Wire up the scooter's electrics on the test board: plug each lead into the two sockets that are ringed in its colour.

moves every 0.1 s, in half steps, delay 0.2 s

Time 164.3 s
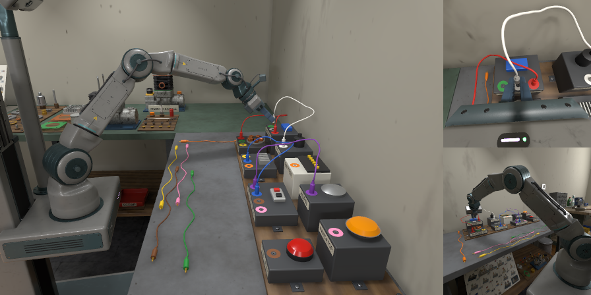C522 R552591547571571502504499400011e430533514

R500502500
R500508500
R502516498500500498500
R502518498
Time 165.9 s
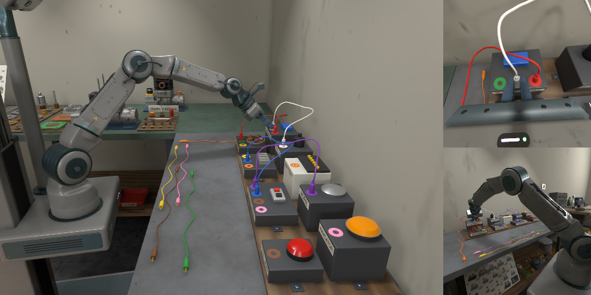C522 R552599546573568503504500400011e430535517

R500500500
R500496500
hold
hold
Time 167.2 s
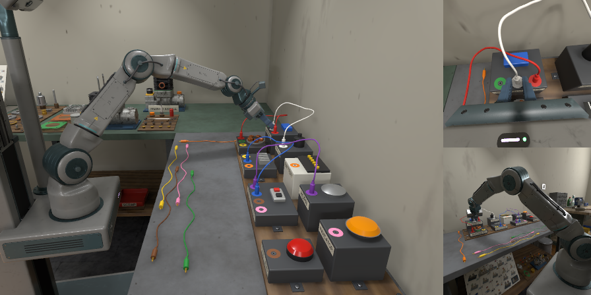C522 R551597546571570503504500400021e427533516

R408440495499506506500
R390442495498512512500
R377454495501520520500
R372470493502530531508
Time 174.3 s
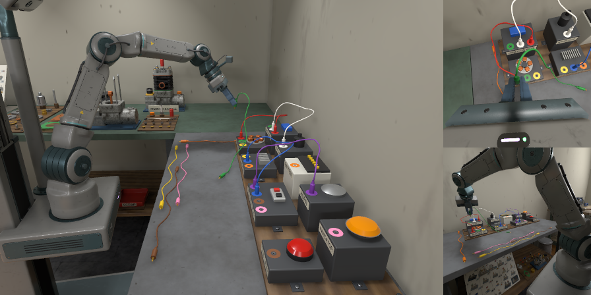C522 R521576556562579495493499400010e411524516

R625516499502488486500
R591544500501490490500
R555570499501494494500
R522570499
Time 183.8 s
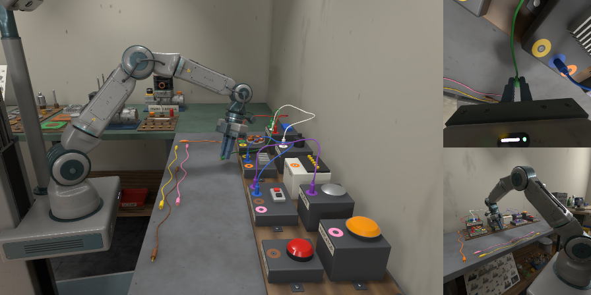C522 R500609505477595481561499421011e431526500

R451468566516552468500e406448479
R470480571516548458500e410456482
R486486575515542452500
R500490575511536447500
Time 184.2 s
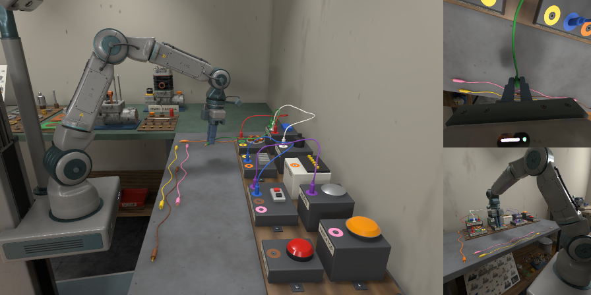C522 R489602518494600498527499404011e412515495

R510490574508530443500
R518488575506524440500
R524484574505520436500
R535482571503516436500
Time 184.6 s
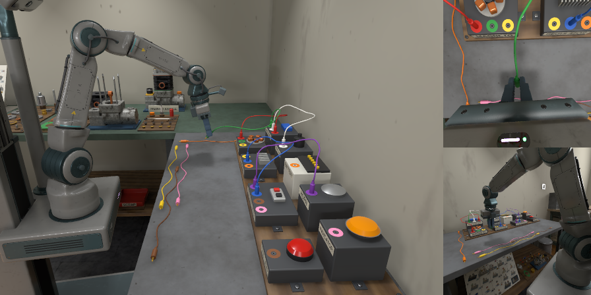C522 R490600533532595501505499400011e399511493

R545484569501514436500e448526588
R570490552498514437500
R592494535496516441500
R610506509494518453500
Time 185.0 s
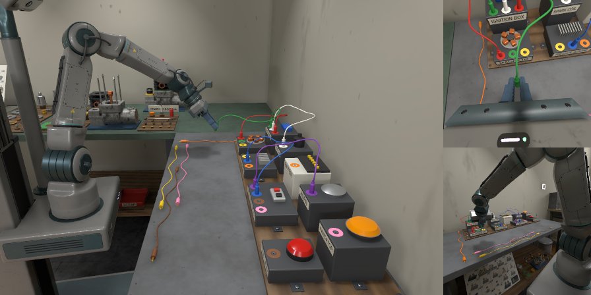C522 R499597546569572496495500400011e390515509

R610520491495518465500
R585530483497512479500
R552532487499506490500
R521520491
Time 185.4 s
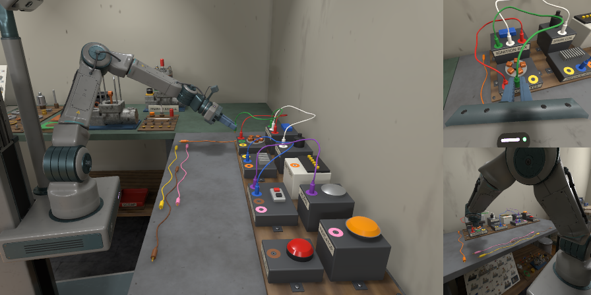C522 R519601547584552486484500401011e391534534

hold
hold
hold
R502500498
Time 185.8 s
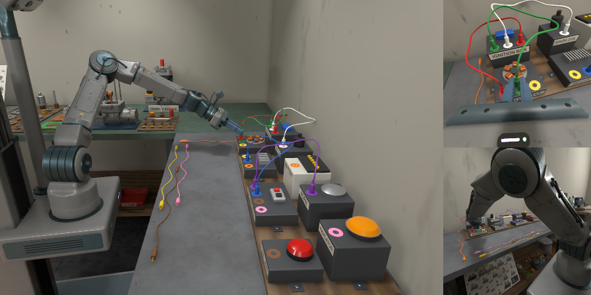C522 R522603546585551486483501401011e393537537

hold
R503502496498502500500
R503504494
R503508494500500498500
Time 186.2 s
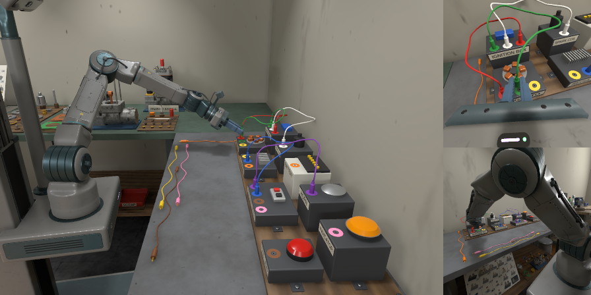C522 R522603546585551485483500401011e393537537

R501510496
R500512498
R500512500
R500514500
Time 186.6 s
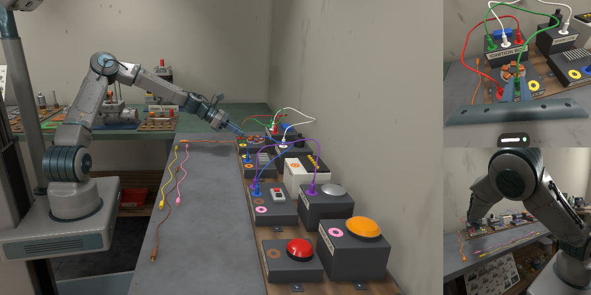C522 R522605545585550485483500401011e393539539

R500516500
R500516500
R500518500
R502522500
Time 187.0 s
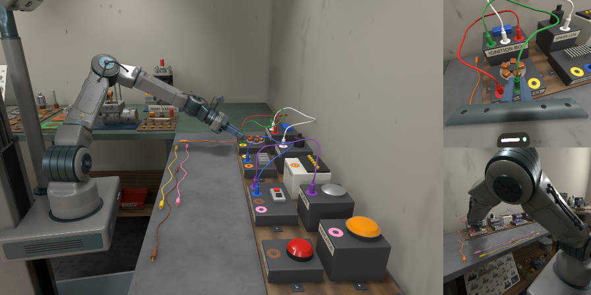C522 R522608545586550485483501401011e393541541

R502524500
R502528500
R502528500
R502528500
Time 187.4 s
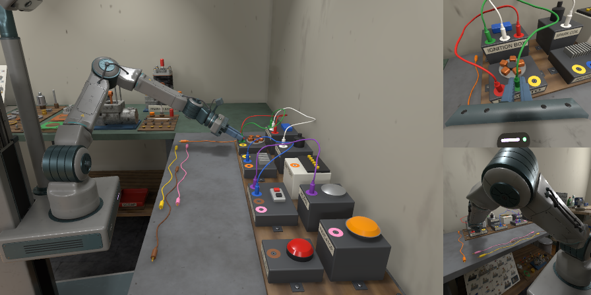C522 R522610545586549485483501401011e393544543

R502526500
R502514500
R502502500499500506500
R502498498
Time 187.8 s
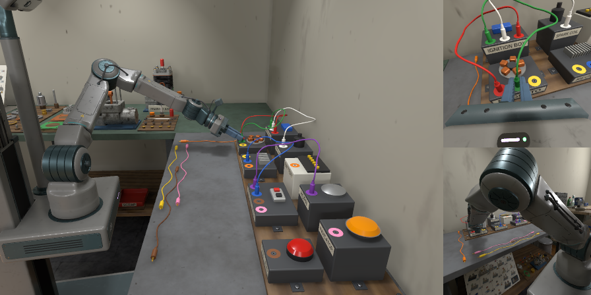C522 R522610545586548485483501401011e392544543

hold
hold
hold
R500498498500500500510
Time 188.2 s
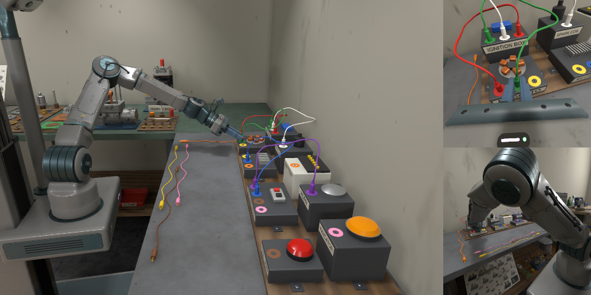C522 R522610545585550485483500401011e393542541

hold
R500498500
hold
R498498502
R486492502
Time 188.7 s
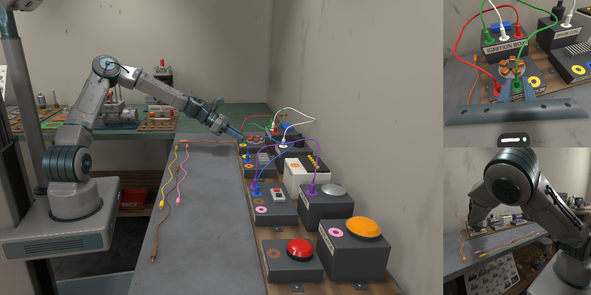C522 R522609545585550485483500401021e394542541

R471482504
R446470509501492506500
R432460511502484516500
R426458510502472531500
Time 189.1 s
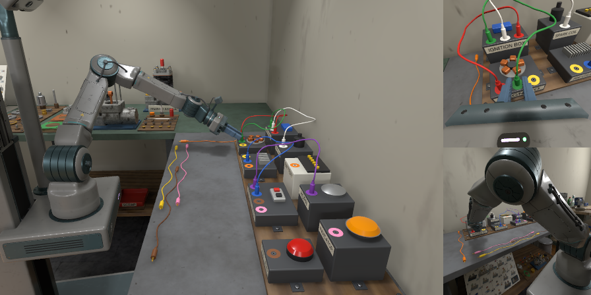C522 R518607546585551486483500401021e389538538

R430466507501462540500e533376329
R436470493498458544500e551398317
R440476480496458544508e551430331
R449482459492458543500e539456360
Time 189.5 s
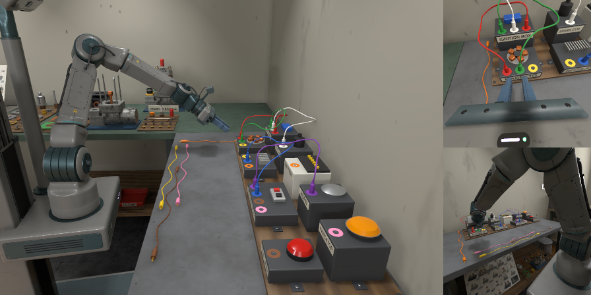C522 R504600547573568503504499400021e392515508

R454492439490456543500
R456502421486456544500
R460510410482456544500
R461514404478454541500
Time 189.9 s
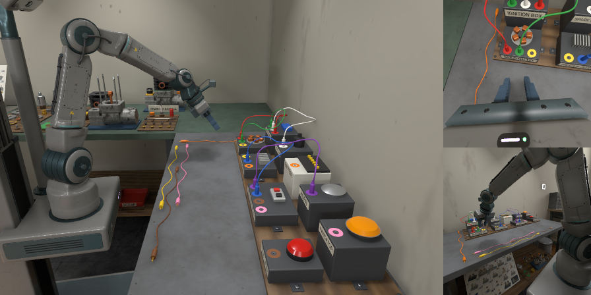C522 R494597538547587516533499406029e398508485

R463516400476454541500
R463514398473456539500
R466514396469456536500
R464514396467456534500
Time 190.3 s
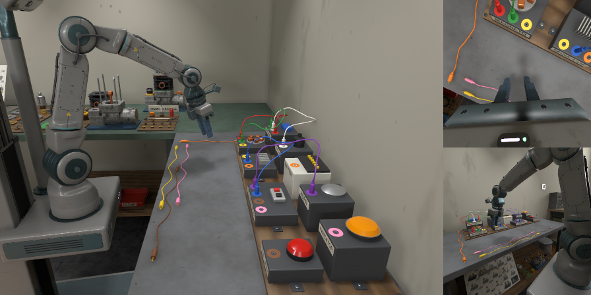C522 R486599519516598511561499421029e401508481

R464514394463456531500
R464516394460456529500
R464514396458456525500
R466514396457458520500
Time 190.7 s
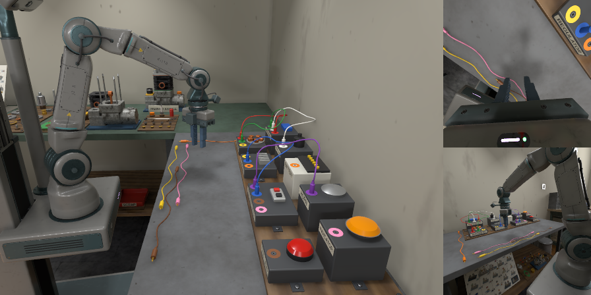C522 R478602498494599490583499444029e404509481

R466514396457458518500
R469516401456458514500
R472518409456458512500
R478524424458460508500
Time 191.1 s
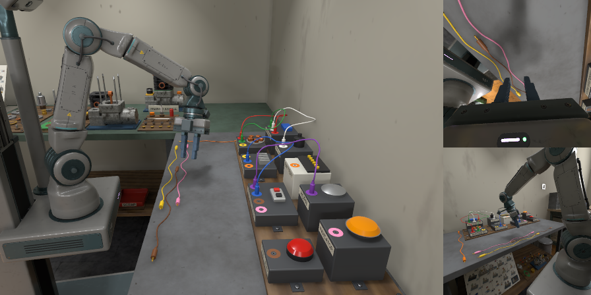C522 R471605478488591460596500471029e403509480

R484534439461464505500
R491536460469472502500
R497532479480480499500
R501518492490490499500
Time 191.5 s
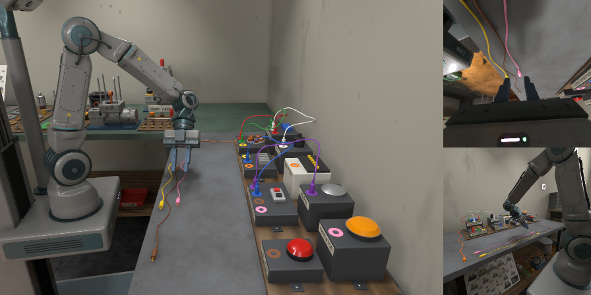C522 R467610463498575434600500498029e404509483

R500508498496496499500
hold
hold
R500504482500500500491
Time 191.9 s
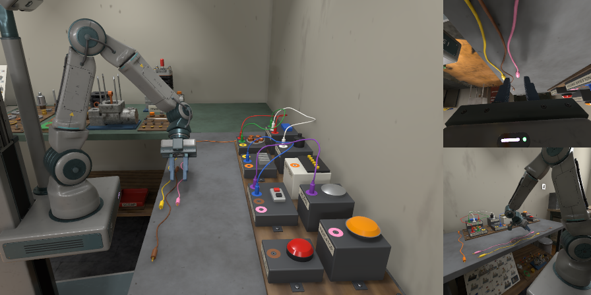C522 R467614461503571430600500505029e405510484

R501512460
R503524434500502500500e514504502
R502534426
R502538444
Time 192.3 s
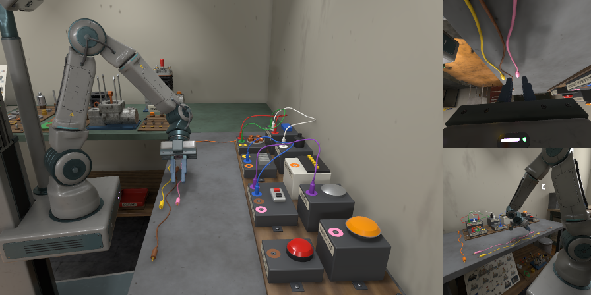C522 R467615456503571430600500505020e406510484

R500536470
R501524492
R500512498
hold
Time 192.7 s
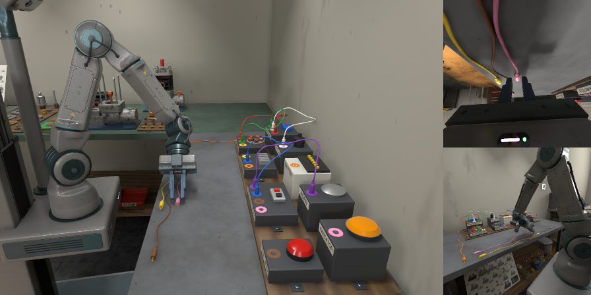C522 R468623446503571430600500504020e411512486

R500504500
R500504500500500500481
hold
hold
hold
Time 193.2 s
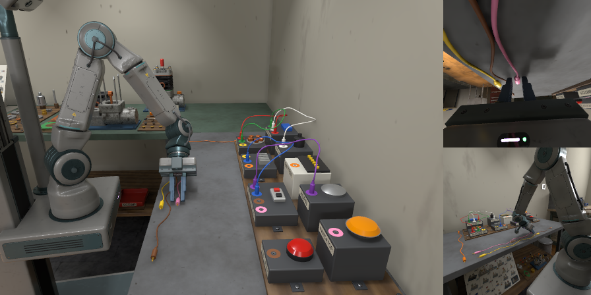C522 R468623446503571429600500504019e412512486

hold
hold
hold
hold
hold
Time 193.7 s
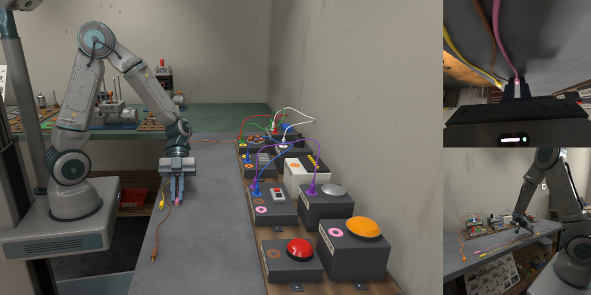C522 R467623447502571429600500503010e412512486

hold
R502488498504504499500
R505470497508508499500
R506442485518518498500
R514426470529528498500
R524430445537538497500
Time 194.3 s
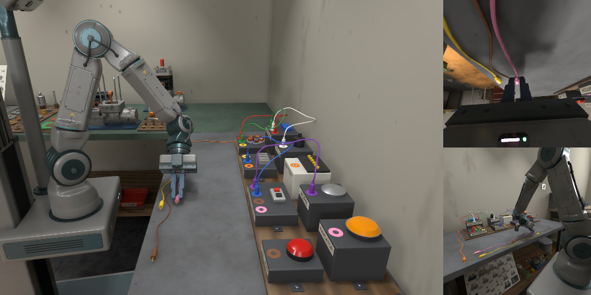C522 R468617446499575433600499498010e408510481

R534446428541542494500
R541456421542544490500
R541456419542544486500
R541456419541544481500
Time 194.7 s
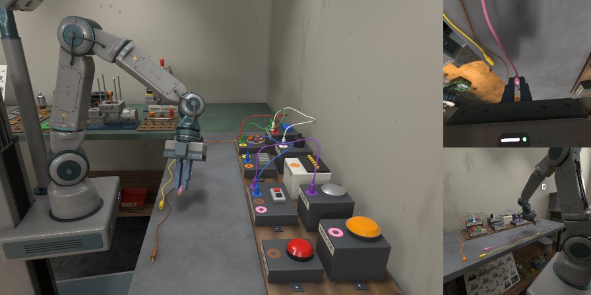C522 R475605433487590459595500469010e407509473

R539456419539544477500
R539456419538544475500
R541458419536544473500
R543458419532544470500
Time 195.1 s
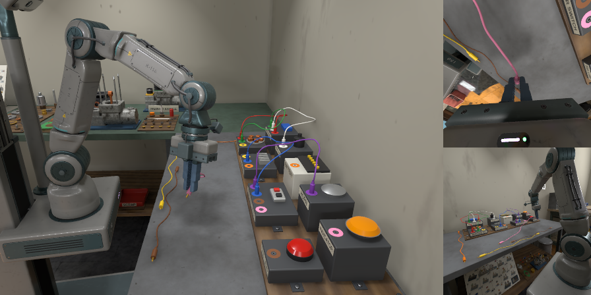C522 R483596416493599490581500441010e415511466

R543458419531544466500
R541456421529544464500
R543456419525544461500
R547456420522546461500
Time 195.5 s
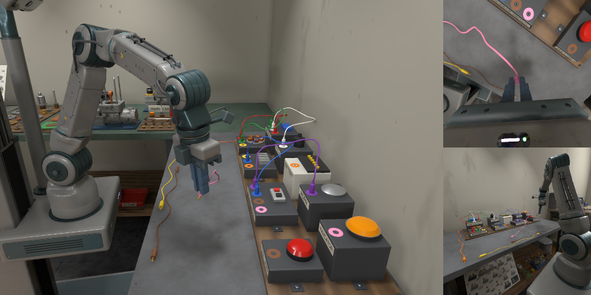C522 R492587400515598511559500419010e422515455

R555456423520544458500
R582462434516542460500
R610470448511538463500
R631482469506530471500e555538479
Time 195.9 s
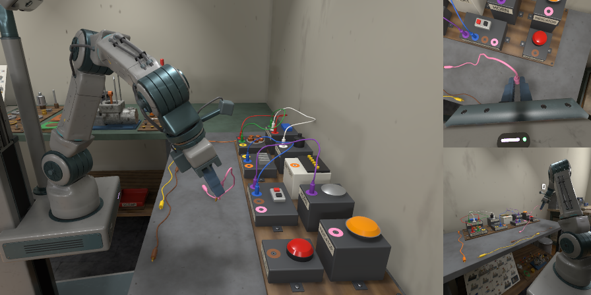C522 R504579384546588515531500405010e425518446

R639488485503522476500e565546485
R642494497502518482500
R641500505502514484500
R636506506500514486500
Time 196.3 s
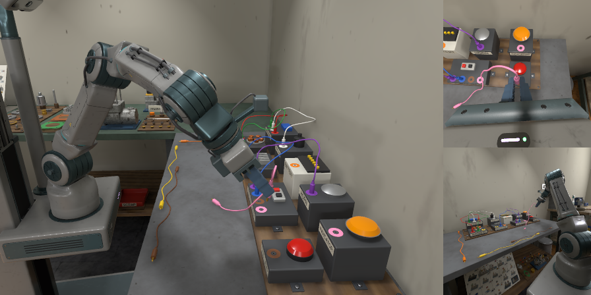C522 R531576379562578509514500401010e437527441

R628516509500512486500
R594544509499508490500
R556570506499506492500
R524570503
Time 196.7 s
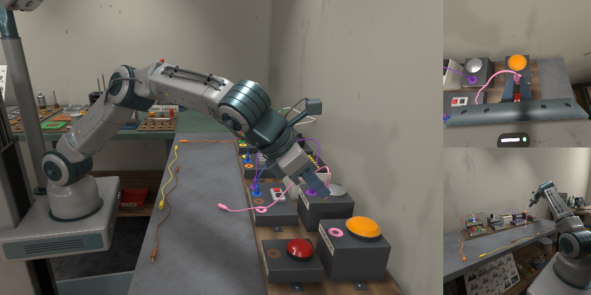C522 R555580380569573504505500400010e449540437

R510552503500502498500
R502526500
R500510502
hold
